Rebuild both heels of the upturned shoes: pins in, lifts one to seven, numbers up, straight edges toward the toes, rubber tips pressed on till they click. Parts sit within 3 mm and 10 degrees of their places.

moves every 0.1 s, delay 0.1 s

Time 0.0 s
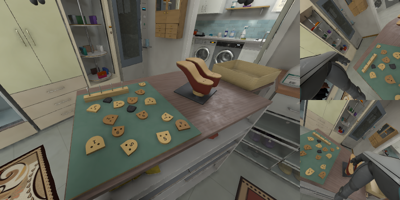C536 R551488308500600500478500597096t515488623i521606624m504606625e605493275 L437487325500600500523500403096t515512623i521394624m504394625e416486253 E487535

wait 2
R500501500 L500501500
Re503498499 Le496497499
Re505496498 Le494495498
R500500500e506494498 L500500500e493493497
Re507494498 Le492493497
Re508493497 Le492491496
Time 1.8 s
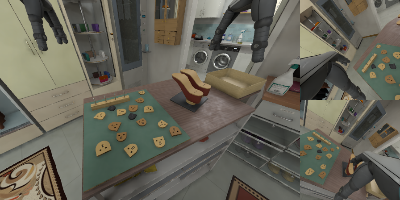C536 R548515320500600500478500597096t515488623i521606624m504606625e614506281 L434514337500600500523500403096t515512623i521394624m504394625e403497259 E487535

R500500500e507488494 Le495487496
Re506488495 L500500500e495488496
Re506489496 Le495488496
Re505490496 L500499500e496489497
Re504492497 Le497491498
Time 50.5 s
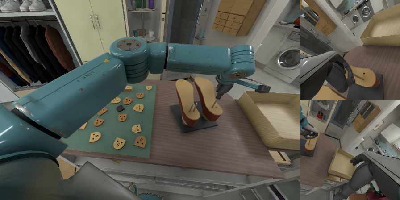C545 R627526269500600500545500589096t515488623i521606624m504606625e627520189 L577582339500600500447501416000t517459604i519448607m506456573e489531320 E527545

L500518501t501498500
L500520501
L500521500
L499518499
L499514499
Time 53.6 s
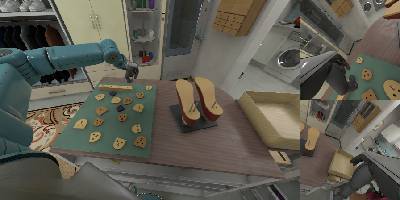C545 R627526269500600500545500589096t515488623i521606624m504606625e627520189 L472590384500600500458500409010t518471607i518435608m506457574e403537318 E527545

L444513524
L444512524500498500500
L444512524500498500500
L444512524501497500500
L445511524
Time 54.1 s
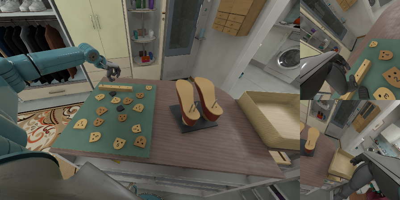C545 R627526269500600500545500589096t515488623i521606624m504606625e627520189 L439597398500600500462500407010t518471607i518435608m506457574e396540313 E527545

L446510523500498500500
L452508520
L461506517
L473503512501500501500e506500505
L484502507
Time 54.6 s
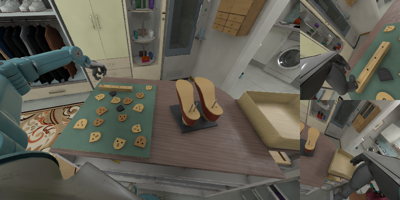C545 R627526269500600500545500589096t515488623i521606624m504606625e627520189 L420600406501600500463500407010t518471607i518435608m506457574e398542315 E527545

L492500503
L498500501
hold
hold
hold
L500506500
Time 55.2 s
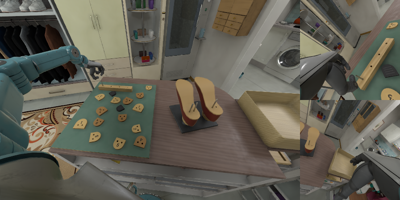C545 R627526269500600500545500589096t515488623i521606624m504606625e627520189 L418600407500600500463500407010t518471607i518435608m506457574e399542315 E527545

L500512500
L500519500
L500523500
L500521500
L500515499
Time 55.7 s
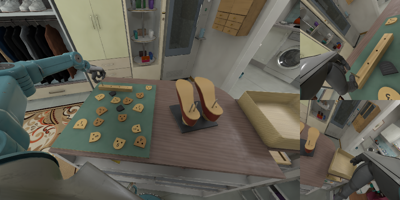C545 R627526269500600500545500589096t515488623i521606624m504606625e627520189 L418610407500600500463500407010t518471607i518435608m506457574e400545316 E527545

L500507499
L500502500
hold
hold
L500501500t500497500i500503500
Lt500495500i500505500
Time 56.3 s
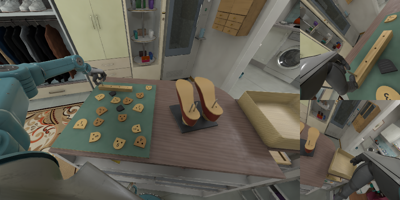C545 R627526269500600500545500589096t515488623i521606624m504606625e627520189 L418611407500600500463500407009t518470607i518436608m506457574e401546316 E527545

L500501500i500505500
Li501505500
Li501505500
Lt500499500i501505500
Lt500498500i500505500
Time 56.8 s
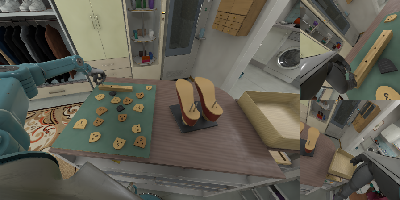C545 R627526269500600500545500589096t515488623i521606624m504606625e627520189 L418611407500600500463500407001t518466607i519443608m506457574e401546316 E527545

Lt500497500i500505500
Lt500497500
Lt500500499i500502499
L500499500t501498498i501503497m500500498
L500494500t501497497i501504496m500500497
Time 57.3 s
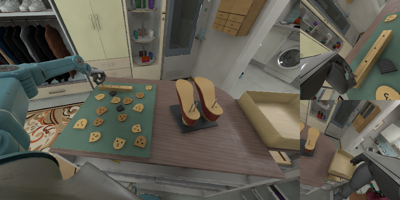C545 R627526269500600500545500589096t515488623i521606624m504606625e627520189 L418611407500600500463500407000t517464607i519446609m506457574e401546316 E527545

L500488500i501503498m500500497
L500482500t500496498i501504498m500500497
L501479499t500497499m500500497
L505478499i500503499m500500497
L512479498m500500497
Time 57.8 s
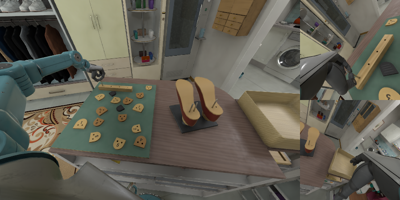C545 R627526269500600500545500589096t515488623i521606624m504606625e627520189 L418603407500600500463500407000t518464606i520447608m506457569e399543315 E527545

L527479497m500500497
L541479496m500499498e503490504
L552478494499499500500e507488506
L557478493e510489507
L559479492e513492509
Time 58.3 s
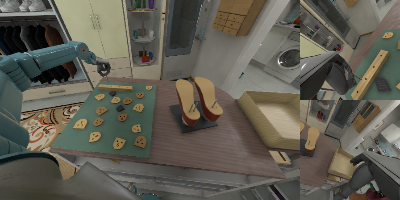C545 R627526269500600500545500589096t515488623i521606624m504606625e627520189 L440591404500600500464500407000t518464606i519447608m506456566e401538317 E527545

L559480490e515491510
L559480489500499500500
L558480488
L558480486
L558481485500499499500
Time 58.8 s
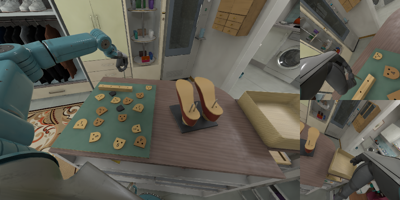C545 R627526269500600500545500589096t515488623i521606624m504606625e627520189 L468581399499600500465500406000t518464606i519447608m506456566e411533323 E527545

L558482484e530487513
L558482482e533484512
L557482481
L557483480500499500500
L557484479
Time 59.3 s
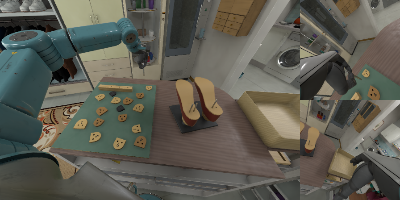C545 R627526269500600500545500589096t515488623i521606624m504606625e627520189 L499572390500600500466500406000t518464606i519447608m506456566e429527330 E527545

L556484477
L556485475e543487503
L556486474e546485499
L555487474500499500500
L555488473
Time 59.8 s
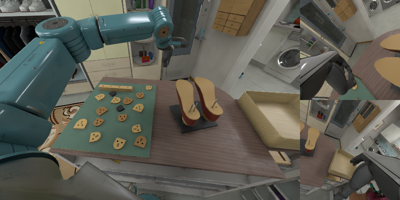C545 R627526269500600500545500589096t515488623i521606624m504606625e627520189 L531563376500600500467500405000t518464606i519447608m506456566e453521330 E527545

L554491470
L554493469
L553495468500499500500e551494482
L553498466e551497478
L552504465e549501475
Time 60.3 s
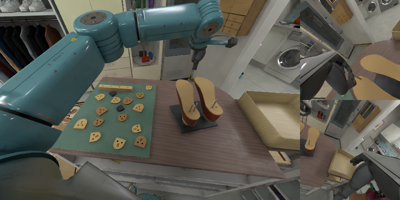C545 R627526269500600500545500589096t515488623i521606624m504606625e627520189 L560560359499600500469499405000t518464606i519447608m506456566e480518322 E527545

L549511465
L543520467501499499500e541517476
L536529470e535522479
L525535479
L515535488
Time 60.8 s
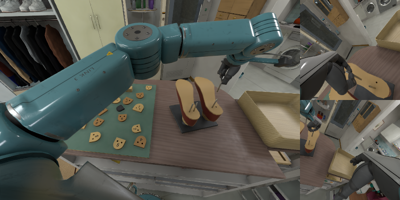C545 R627526269500600500545500589096t515488623i521606624m504606625e627520189 L580570344500600500470500405000t518464606i519447608m506456566e500526310 E527545

L506528494
L502518498
L500509500
hold
Le501505501
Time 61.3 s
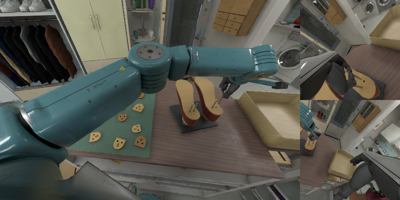C545 R627526269500600500545500589096t515488623i521606624m504606625e627520189 L583581341500600500470501405000t518464606i519447608m506456566e501531310 E527545

hold
hold
hold
hold
L500502499502500500500
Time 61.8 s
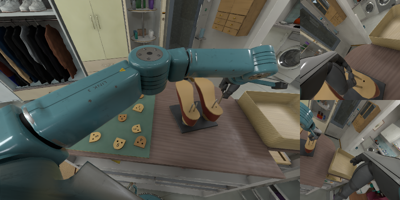C545 R627526269500600500545500589096t515488623i521606624m504606625e627520189 L583580341500600501470501405000t518464606i519447608m506456566e501532310 E527545

L500504498504500501500
L499506496506500501500
L500507495507500501500e501508500
L499508497506500501500e500511501
L500507499e500509500
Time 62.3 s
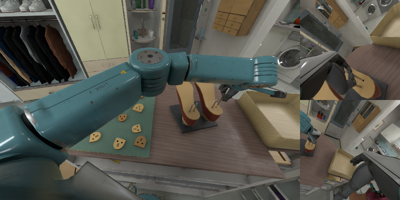C545 R627526269500600500545500589096t515488623i521606624m504606625e627520189 L582583340499599510469509405000t518464606i519447608m506456566e501535310 E527545

L500506500501500500500
L500505500
L500505500
L500504500
L500503500
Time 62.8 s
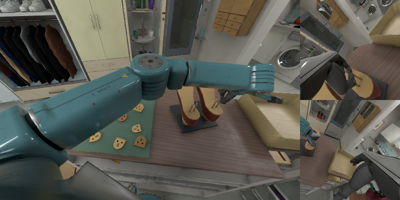C545 R627526269500600500545500589096t515488623i521606624m504606625e627520189 L582586340499599511470510405000t518464606i519447608m506456566e501537310 E527545

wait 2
Lt500499500i500502499
Lt500500501i500501500
Lt500501500i500499500
Lt500502500i500498500
Lt500503500i500497500
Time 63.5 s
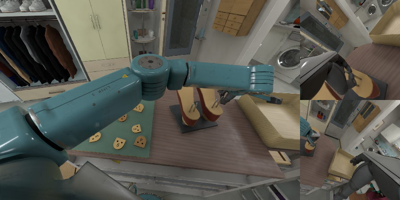C545 R627526269500600500545500589096t515488623i521606624m504606625e627520189 L582587340499599511469510405000t518465606i519446608m506456566e501538310 E527545

Lt500503501i499497500
Lt500504500i499493500m500500502
Lt500502500
Lt500500499m500500502
Lt500499500i500498500m500500502
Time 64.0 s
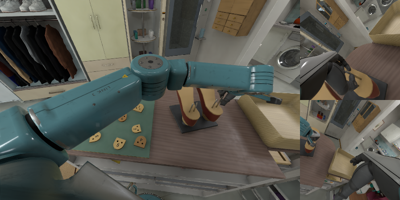C545 R627526269500600500545500589096t515488623i521606624m504606625e627520189 L582587340499599511469510405007t518469606i518439608m506456568e501538310 E527545

L500497500m500500505
L500492500m500500505
L500488500498500500500m500501504
L499485501494500499500m500500502
L498486502492500499500m500500501
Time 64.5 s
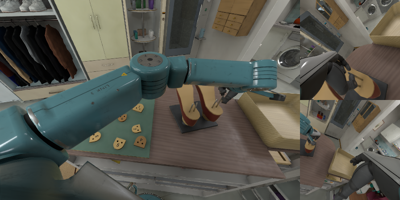C545 R627526269500600500545500589096t515488623i521606624m504606625e627520189 L582581340499600506470505405006t518468606i518438608m506456574e501535311 E527545

L498490501493500499500
L500495500495500500500
hold
hold
hold
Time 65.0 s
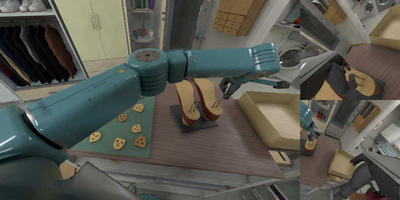C545 R627526269500600500545500589096t515488623i521606624m504606625e627520189 L582579340500600500470500405006t518468606i518438608m506456574e501534311 E527545

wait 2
L500500500t500495500i500505500
hold
Li501505500
Li501506500
Li501505500
Lt500499500i500505499
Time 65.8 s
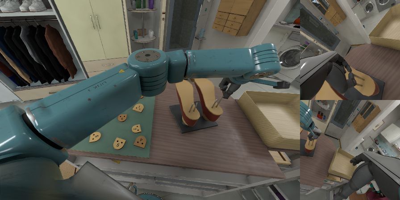C545 R627526269500600500545500589096t515488623i521606624m504606625e627520189 L582579340500600500470500405000t518463606i519446608m506456574e501534311 E527545

Lt500498500
Lt500497500
L500502500t500496500i500501500
L499505500t500495500
L499509500t500498498i500503498
L499511500m500500498
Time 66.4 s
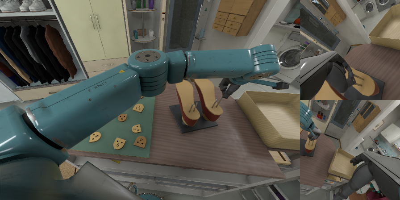C545 R627526269500600500545500589096t515488623i521606624m504606625e627520189 L582581340500600500470500405000t517459606i519448608m506456574e501535311 E527545

L499514500i501504498m500500497
L499517500t501497500i501505499m500500497
L500519500
L500520500
L500517499i500504498
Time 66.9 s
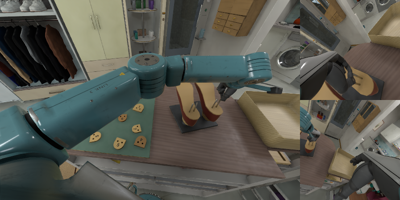C545 R627526269500600500545500589096t515488623i521606624m504606625e627520189 L582585341500600501470501405000t518459604i520449607m507456571e500538312 E527545

hold
hold
hold
L500505500t500500502i500502500m500500501
L501498501t500508503i499492501m500500502
L501493501t499517504i497481501
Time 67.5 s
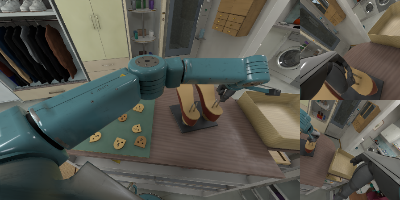C545 R627526269500600500545500589096t515488623i521606624m504606625e627520189 L582585340500600500470500405000t517459604i519448607m507456571e501538312 E527545

L501489499500500500500t499520502i497479500m500500502
L500484499m500500502
L500481500
L500483500
L500488500
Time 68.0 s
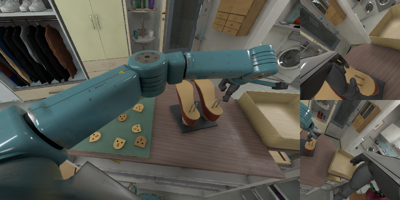C545 R627526269500600500545500589096t515488623i521606624m504606625e627520189 L582578340500600500470500405024t516480607i516426607m507456574e501534311 E527545

hold
hold
L500500500
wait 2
Lt500502504i500497506m499500504
Lt502510513i501487515m499497522
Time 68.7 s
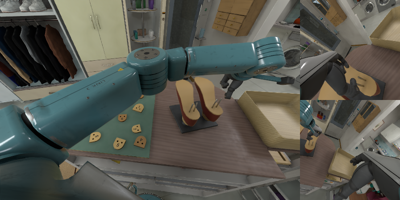C545 R627526269500600500545500589096t515488623i521606624m504606625e627520189 L582576340500600500470500405027t517482609i516423612m506457577e501533311 E527545

Lt500521516i503476516m498475542
Lt499527512i505475509m500451543
Lt499521504i506487503m500443526
Lt499511499i505494499m502465507
Lt499504499m501482500
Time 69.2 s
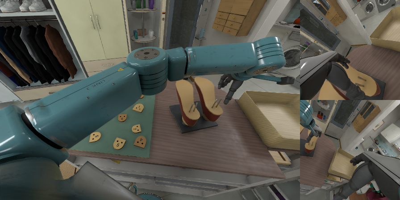C545 R627526269500600500545500589096t515488623i521606624m504606625e627520189 L582576340500600500470500405096t516511624i523396625m505400626e501533311 E527545

hold
hold
L496496500t500497501i500507501m500504500e495494504
L490493501500499500500t500492501i500512501m500510500
L478491504500496500500t500489501i500515501m500512500
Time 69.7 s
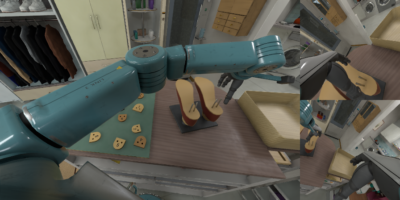C545 R627526268500600500545500589096t515488623i521606624m504606625e627520189 L580574340500600500470500405094t516509624i524402625m506399625e499531312 E527545

L466492506500492500500t499489500i500511500m501512500
L453494509500485500500t499489500i500505500m501505500
L445497510500480500500t500494500i500503500m500505500
L442501510499477500500t500496500i500502500m500502500e464497520
L441504510499477501500t501486500i500508500m500508499e463494517
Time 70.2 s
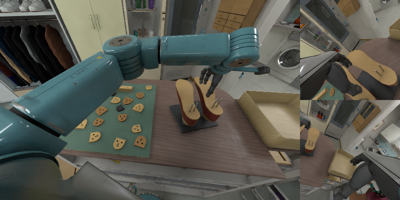C545 R627526269500600500545500589096t515488623i521606624m504606625e627520189 L556572345501600500498500400068t515495624i524413625m506411625e481530324 E527545

L441505510499477501500t500497500i500501500m500502500e462488514
L441508510499477501500t500502500i500498500e462480510
L441509510500476501500e464471505
L441511510500476501500e465472501
L441514510499476501500e467484502
